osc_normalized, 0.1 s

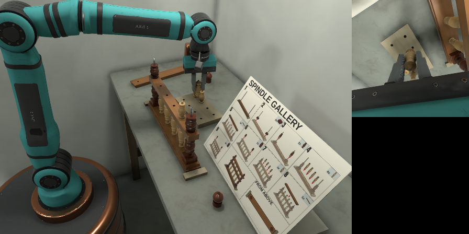R 664 0 164, 0 1 -100, -100 7 0, 23. Camera 413 -864 718, 15 78 -61, 98 -19 0

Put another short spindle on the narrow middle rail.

[-0.100, -0.084, 0.096, 0.000, 0.000, 0.000, 0.98]
